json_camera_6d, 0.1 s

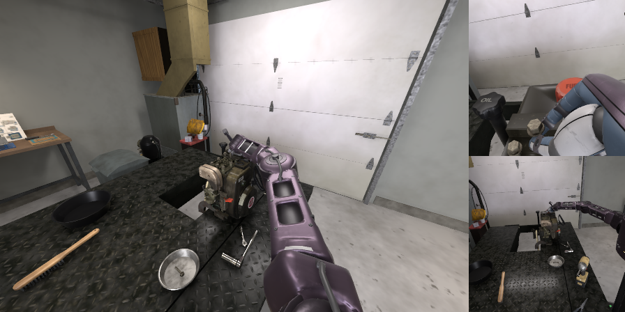R -16 -29 848, -55 32 77, 71 -31 64, 0, tips 13 31 104, 13 46 106, 5 36 57, -8 34 51, -18 34 46. Base. Head -57 26. Camera 686, 0 -90 -44
{"arm": {"position": [-0.016, -0.029, 0.848], "rotation": [-0.446, -0.893, 0.058, 0.705, -0.311, 0.637], "gripper": 0.000, "thumb": [0.013, 0.031, 0.104], "index": [0.013, 0.046, 0.106], "middle": [0.005, 0.036, 0.057], "ring": [-0.008, 0.034, 0.051], "little": [-0.018, 0.034, 0.046]}, "base": [0.000, 0.000, 0.000], "head": [-0.986, 0.449]}

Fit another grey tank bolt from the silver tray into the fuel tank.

{"arm": {"position": [-0.016, -0.029, 0.849], "rotation": [-0.445, -0.894, 0.058, 0.705, -0.311, 0.637], "gripper": 0.001, "thumb": [0.014, 0.037, 0.102], "index": [0.014, 0.040, 0.104], "middle": [0.005, 0.036, 0.057], "ring": [-0.008, 0.034, 0.051], "little": [-0.018, 0.034, 0.045]}, "base": [0.000, 0.000, 0.000], "head": [-0.986, 0.451]}
